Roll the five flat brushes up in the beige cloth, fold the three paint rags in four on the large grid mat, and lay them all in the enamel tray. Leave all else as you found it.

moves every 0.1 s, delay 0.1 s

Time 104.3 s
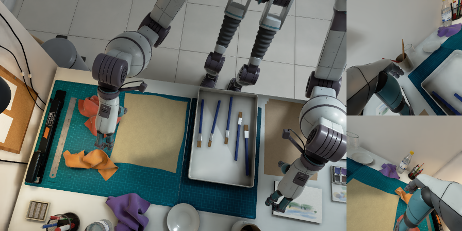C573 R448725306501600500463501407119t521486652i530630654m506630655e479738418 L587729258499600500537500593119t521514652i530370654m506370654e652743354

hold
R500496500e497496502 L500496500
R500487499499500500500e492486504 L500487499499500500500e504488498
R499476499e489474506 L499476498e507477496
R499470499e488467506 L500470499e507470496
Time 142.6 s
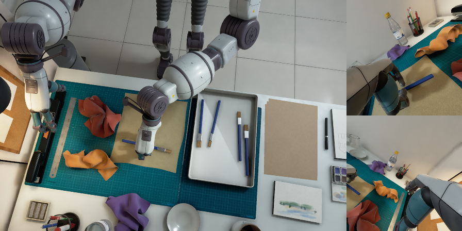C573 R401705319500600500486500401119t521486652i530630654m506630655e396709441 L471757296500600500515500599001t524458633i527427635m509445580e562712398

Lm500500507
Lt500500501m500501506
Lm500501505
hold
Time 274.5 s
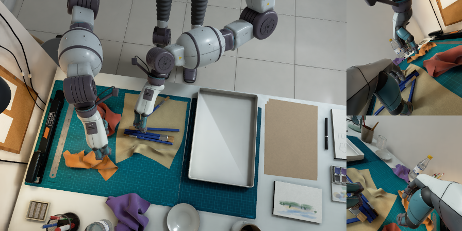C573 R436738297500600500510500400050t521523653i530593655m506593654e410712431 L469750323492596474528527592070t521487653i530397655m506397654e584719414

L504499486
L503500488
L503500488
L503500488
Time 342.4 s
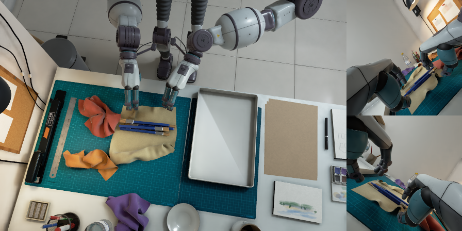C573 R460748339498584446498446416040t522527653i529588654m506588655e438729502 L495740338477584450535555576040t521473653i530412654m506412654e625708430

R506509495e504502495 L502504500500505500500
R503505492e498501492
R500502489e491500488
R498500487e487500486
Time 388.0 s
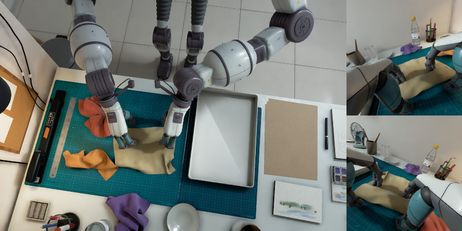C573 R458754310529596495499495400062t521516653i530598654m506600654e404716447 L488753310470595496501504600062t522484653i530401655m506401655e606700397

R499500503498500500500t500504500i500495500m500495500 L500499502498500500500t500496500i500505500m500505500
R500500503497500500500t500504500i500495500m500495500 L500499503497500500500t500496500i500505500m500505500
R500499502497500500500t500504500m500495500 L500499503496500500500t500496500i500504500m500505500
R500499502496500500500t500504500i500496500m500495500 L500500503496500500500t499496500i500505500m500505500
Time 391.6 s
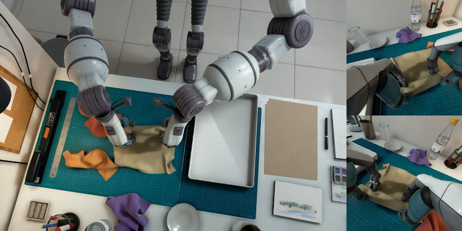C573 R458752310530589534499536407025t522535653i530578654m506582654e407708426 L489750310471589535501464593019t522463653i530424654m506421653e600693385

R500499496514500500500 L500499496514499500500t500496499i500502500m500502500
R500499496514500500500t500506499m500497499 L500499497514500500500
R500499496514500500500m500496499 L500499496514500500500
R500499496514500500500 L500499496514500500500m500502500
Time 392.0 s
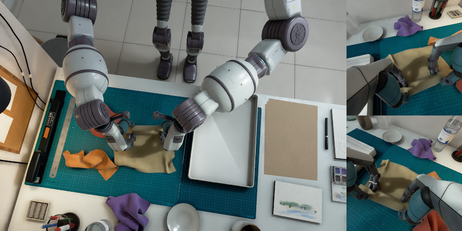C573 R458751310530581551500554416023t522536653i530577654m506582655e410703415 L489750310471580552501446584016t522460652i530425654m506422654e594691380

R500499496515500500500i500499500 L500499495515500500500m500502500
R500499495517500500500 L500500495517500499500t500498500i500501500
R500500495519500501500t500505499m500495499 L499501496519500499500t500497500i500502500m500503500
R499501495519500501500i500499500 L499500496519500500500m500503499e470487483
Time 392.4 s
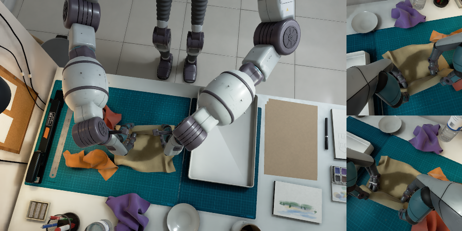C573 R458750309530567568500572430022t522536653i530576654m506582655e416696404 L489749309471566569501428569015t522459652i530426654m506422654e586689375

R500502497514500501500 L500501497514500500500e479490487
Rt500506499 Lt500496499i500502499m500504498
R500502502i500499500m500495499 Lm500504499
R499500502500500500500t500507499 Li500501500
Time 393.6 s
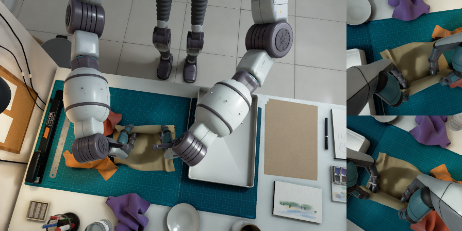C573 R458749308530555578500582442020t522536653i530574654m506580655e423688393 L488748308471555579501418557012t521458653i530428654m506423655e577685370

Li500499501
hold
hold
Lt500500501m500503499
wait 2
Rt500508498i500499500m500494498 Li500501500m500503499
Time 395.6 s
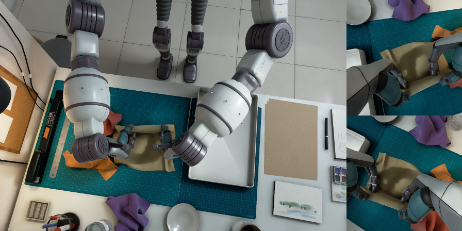C573 R458749308530555578500582442020t521536653i530573654m506580655e423688393 L488748308471555579501418557013t521460653i530428655m505424655e577685370

hold
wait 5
R500500499496500500500 L500499499495500500500m501503499
R500500498491500500500t500506499i500502500m500496499 L500498498491500500500i500499500m501502499
R500499498488501500500t500502500i500505501m500498499 L500498498489500500500t500502500i500495500m500498499
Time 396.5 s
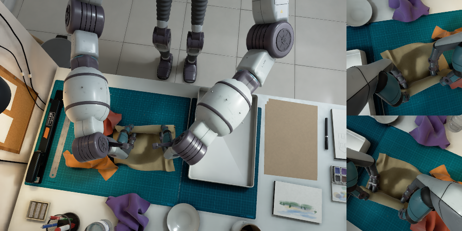C573 R458749308529558576500580440020t521536653i530573654m506580655e422689393 L488748308471558576501421561013t521460653i530428655m506424655e578685371

R500498498488501500500t500501500i500506501m500499499 L500498497488500500500t500499500i500496500m500500499
R500498497488500500500t500498500i500507501m500501499 L500499497488500500500t500503500i500494500m500496499
R500499497488500500500t500501499i500503500m500499498 L500499498488500500500t500501500i500498500m500499500
R500499498488500500500t501497499i500504500m500502499 L500499498488500500500t500504500i500496500m500495500
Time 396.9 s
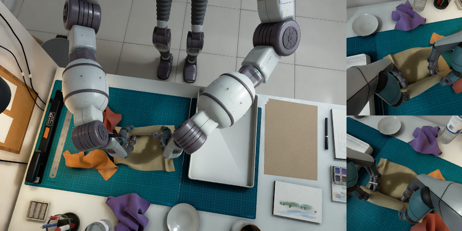C573 R458749306529570565500568427025t521535654i530580655m506581655e418694401 L488748306472570565501432573019t521461653i530423654m506422654e584687373

R500499498488500500500t500497500i500503500 L500499498488500501500t500506500i500494500m500495500
R500499497488500500500e489508517 L500499497488500501500i500495500
R499500496488501500500i500502500m500502500 L501500496488500500500t500501500i500499500m500501500
R500500495487500500500m500501500 L499499495487500500500t500502500i500499500m500499500
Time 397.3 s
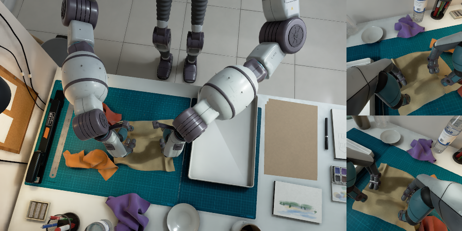C573 R458749305529579553499556417030t521532653i530583655m506583654e413699408 L489748305471579554501444583029t521467653i530417654m506417654e590688376

R500500495487500500500 L500500495487500500500t500501500i500499500
R500500496487500500500 L500500496487500500500
R500499495487500500500 L500499495487500501500i500499500m500499500
R501500496487500499500 L500500495487500501500t500501500i500499500m500499500
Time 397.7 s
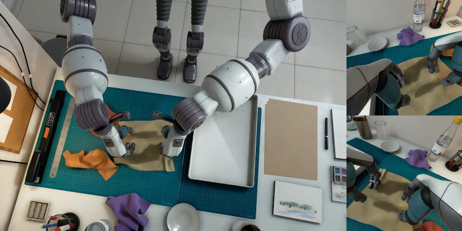C573 R457749302529588538499540408032t521532653i530584655m506584654e410702415 L488748302472588538501460592031t521468653i530416655m506417654e595690379

R500500496488500499500 L500500495488500500500e510502506
R500501498492500500500 L499500498492500500500
hold
L500501500
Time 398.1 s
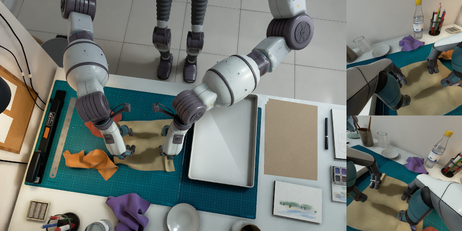C573 R458749300529593523499524403032t521532653i530584655m506584654e408706421 L488748299471593523501476597032t521468653i530415655m506416654e598691382

hold
hold
hold
R501496507498500500500t500497500i500503500m500503500 L499496508498499500500t500503500i500497500m500497500
R502492513496499500500t500499500i500501500m500501500 L498492515496499500500t500502500i500499500m500499500
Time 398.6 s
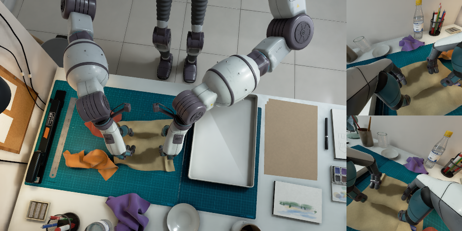C573 R458749300529593523499524403032t521532653i530584655m506584654e408706421 L488748299471593523501476597032t521468653i530415655m506416654e599691382

R502490518495499500500t500496500i500504500m500504500 L498490520496499500500t500505500i500496500m500496500
R502490517496499500500t500499500i500501500m500501500 L498490519496499500500t501501500i500499500m500499500
R501495513497499500500t500496500i500504500m500504500 L498495515497499500500t501504500i500496500m500496500
R501500508498499499500t500499500i500501500m500501500 L499500509497500500500t500501500i500499500m500499500
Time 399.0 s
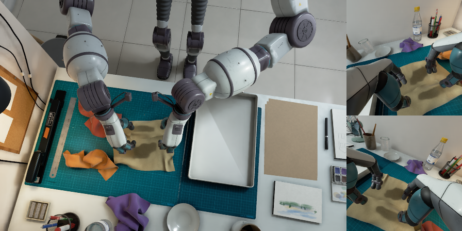C573 R458745305529594517500518402038t521529653i530587655m506587654e405708429 L488744306470594518500481598039t521472653i530412655m506412654e602693386

R500503505498500499500t500496500i500504500m500504500 L500503505498500500500t500504500i500496500m500496500
R500503505498500500500t500499500i500501500m500501500 L500503505498500500500t500501500i500499500m500499500
R500502506498500500500t501496500i500504500m500504500 L500502506498500500500t500504500i500496500m500496500
R500501506498500500500t501499500i500501500m500501500 L500501506498500500500t500501500i500499500m500499500
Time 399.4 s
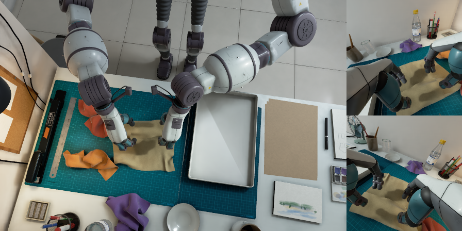C573 R459746308529595514501515401044t521526653i530591655m505591654e404710433 L487745309470594514499485599045t521475653i530409655m506409654e604694388

R500502506498500500500t500496500i500503500m500504500 L500502506498500500500t500504500i500496500m500496500
R500503506497500500500t500499500i500501500m500501500 L500502505497500500500t500501500i500499500m500499500
R500503506497500500500t500495500i500504500m500504500 L500503506497500500500t500504500i500496500m500496500
R500502506498500500500t500499500i500501500m501500500 L500503506t500501500i500499500m500499500e504500503
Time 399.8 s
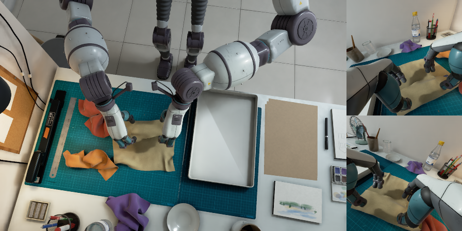C573 R458747310529595511501511401049t521523653i530593655m505594654e403711437 L487745311470595511499489599051t521477653i530406655m506406654e605695390

R500501506498500500500t500496500i500504500m500503500 L499502506498500500500t500504500i500496500m500496500
R500502505498500500500t500499500i500501500m500501500 L499501505497500500500t500501500i500499500m500499500
R500503506498500500500t500495500i500504500m500504500 L499503507t500504500i500496500m500496500
R500502506497500500500t500499500i500501500m500501500 L500502506498500500500t500501500i500499500m500499500
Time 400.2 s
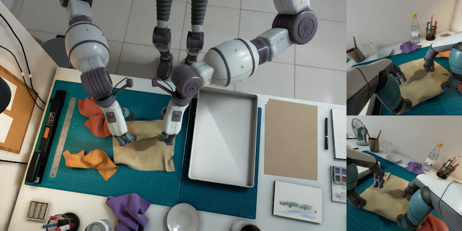C573 R458747313529595508501508400055t521520653i530596655m506596654e402712441 L487746314470595507499492600057t521480653i530403655m506403655e606696392

R500502506t500496500i500503500m500504500 L501502505497500500500t500505500i500496500m500496500
R500503505498500500500t500494500i500506500m500506500 L500503506t500507500i500494500m500494500
R500505504497500500500t500490500i500509500m500509500 L500505504497500500500t501510500i500491500m500491500
R500508503497500500500t500489500i500511500m500510500 L500508502497500500500t501511500i500490500m500489500
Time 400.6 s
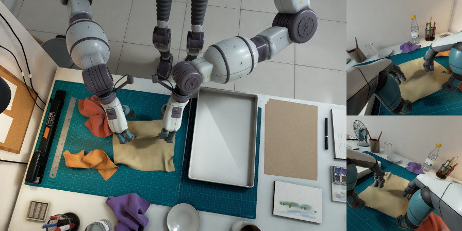C573 R458748315529596505501505400063t521516653i530600655m506600654e401713444 L487747316470595504499495600065t521485653i530399655m505399655e607697394

R500510502497500500500t500489500i500511500m500511500 L500510502497500499500t500511500i500489500m500489500
R500509501497500499500t500489500i500511500m500511500 L500509501497500500500t500511500i500489500m500489500
R500510501497500499500t500489500i500511500m500511500 L500510502497500500500t500511500i500489500m500490500
R500510502497500500500t500491500m500508500 L501510502497500500500
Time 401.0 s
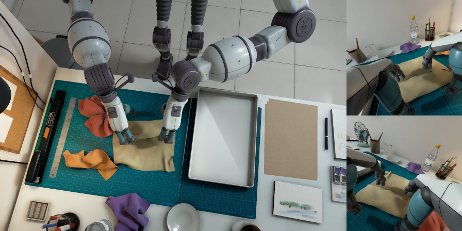C573 R458752315529596500501500400090t521503654i530614655m506614655e401715448 L487750316471596500499500600093t521498653i530385655m505385655e607699396

L500505501
R500502500
hold
hold
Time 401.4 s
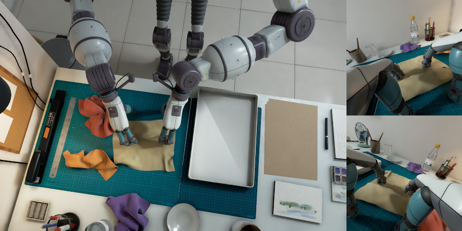C573 R458754316529596498501497400107t521494653i530622655m506621655e402716450 L487753317471596497499502600107t521506653i530378655m505379655e607701398

hold
R500500502i500499500m500498500 L500500501t500499500i500501500m500501500
R500500503t501504500i500496500m500496500 L500500502
R500500503 L500500503t500495501i500503501m500502500
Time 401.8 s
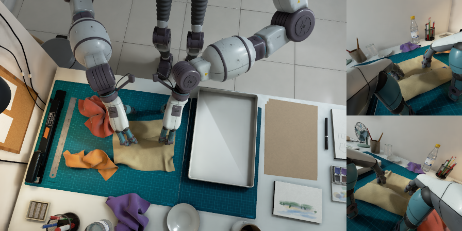C573 R458754316529596498501497400107t521494654i530621655m506621655e402716450 L487753317471596497499502600107t521506653i530378655m505379655e607701398

R500500503i500496500m500496500 L500500503t500498500i500502500m500502500
Rt500503500i500497500m500497500 L500500503499500500500t500497500i500504500m500505500
R500500503499500500500t500501500i499500500m500499500 L500500503t500498499i500502499
R500500503t500504500i500498500m500498500 L500500503t500497500i500503500m500505500
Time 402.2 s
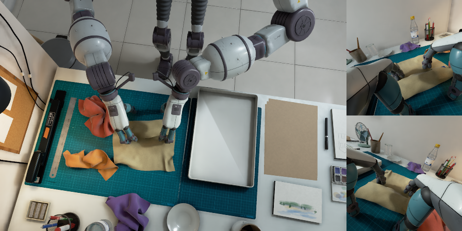C573 R458754317529596498501497400097t522498654i530616655m506617655e401716451 L487753318471596497499503600100t522502654i530382655m505382655e608701399

R500500503t500505500i500497500m500498500 L500500502t500497500i500504500m500505500
R500500502t500507501i500495501m500497500 L500500502t500496500i500505500
R500500502t500504500i500496500m500497500 L500500502m500504500
R500500502t500498500i500501500m500499500 L500500503t500497500i500504500m500503500e502498499
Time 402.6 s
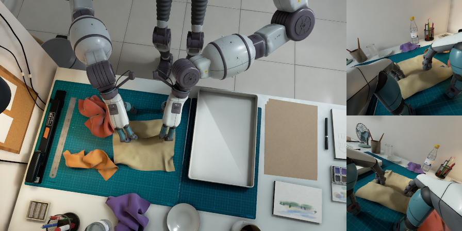C573 R458754318529596497501496400091t522503654i530614655m506615655e401716453 L487753319471596497499503600092t522499654i530386655m505387655e608701399

R500500503499500500500t500500499i500499499m500496500 L500500503499500500500t500496500i500505500m500504500
R501500503t500501499i500497499m500495500 L500500503m500504500
R500500503t500504500m500495500 L499501503t500496500i500504500m500505500
R500500503t500504500i500495500m500495500 L499499502t500496500i500504500
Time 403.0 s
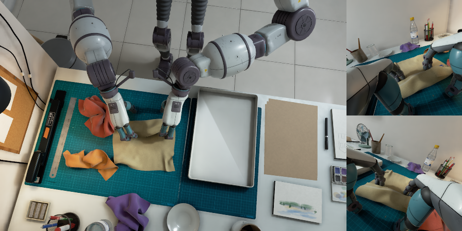C573 R458754319529596496501496400084t522505653i530610655m506610655e401716454 L487753320471596496499504600081t522494654i530392655m506392655e609701400

R500501503t500505500i500494500m500495500 L500500503i500505500m500504500
R500500503i500494501m500495500 L500500503t500496500i500504500m500503500
R500500503499500500500t500504500i500494500m500495500 L500500503499500500500t500496500i500504500m500504500
R500500503t500504500m500495500 L500500503t500496500i500504500m500503500
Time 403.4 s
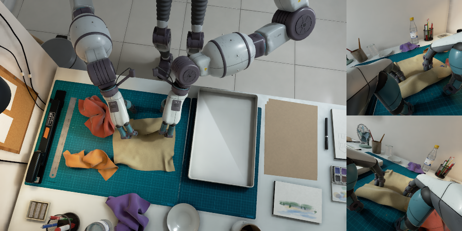C573 R458754320529596496501496400073t522510653i530604655m506605655e401716455 L487753321471595496499504600073t522490653i530397655m506397655e609701400

R500501503t500504500i500496500m500495500 L500501503t500496500i500504500m500504500
R499500502t500504500i500497500m500495500 L500500502t500496500i500504500m500504500
R499500502t500504500i500496500m500495500 L500500503t500496500i500504500m500504500
R500500503t499504500i500497500m500496500 L500500503t500496500m500504500
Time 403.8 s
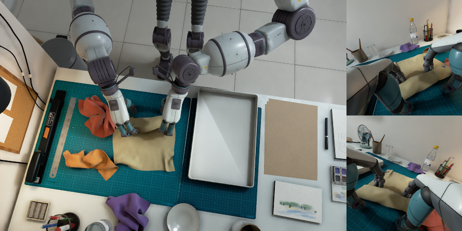C573 R458754321529596495501495400064t522515653i529598655m506599655e400716457 L487753322471595495499505600063t522485653i530401655m506401655e609702401

R500500503t500504500i500496500m500496500 L500500503499500500500t500496500i500504500m500504500
R500500503499500500500t500504500i500497500m500496500 L500500503t500496500
R500500503t500504500i500496500m500495500 L500500503t500496500i500504500m500504500
R500500503t500504500i500497500 L500500503t500496500i500503500
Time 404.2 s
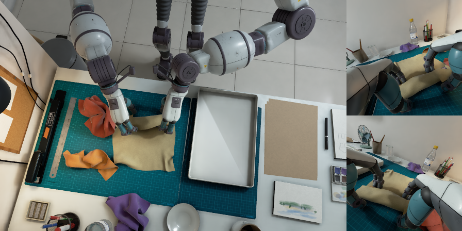C573 R458754322529596495501494400056t522519653i529595655m506595655e400716458 L487753323471595494499506600055t522481653i530405655m506405655e610702402

R500500503t500504500i500496500m500496500 L500500503t500495500i500504500m500504500
R500501503t500504500i500497500m500496500 L500500503t500495500i500504500m500503500
R500501503t500504500i500496500m500495500 Lt500495500i500505500m500504500
R500501503t500504500i500496500 L500500502499500500500t500495500m500504500
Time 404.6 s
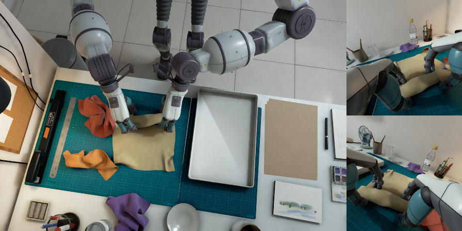C573 R458754324529596494501494400047t522523653i529590655m506591655e400717459 L487753325471595494499506600046t522476654i530409655m506409655e610703403

R500501503499500500500t500505500i500496500m500495500 L500500503t500497499m500502499
Ri500495500m500499500 L500500502499500500500t500494499i500504499m500503499
R500499501499500500500t499506500i500495500 L500499501499500500500t500495499i500505499m500503499
R500499500498500500500i501495500 L500500500498500500500t500495499
